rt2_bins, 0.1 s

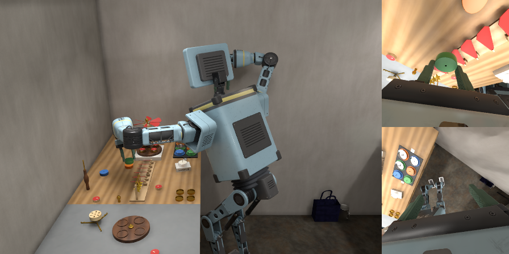R 342 -265 1187, 0 0 -100, 0 -100 0, 110. L 387 481 922, -35 9 -93, -23 -97 -1, 50. Base. Camera -1080 1307 1779, 69 -62 -38, -68 -74 -3

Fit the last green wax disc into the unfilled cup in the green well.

0 128 128 128 128 128 128 0 123 110 130 128 128 117 145 128 128 128
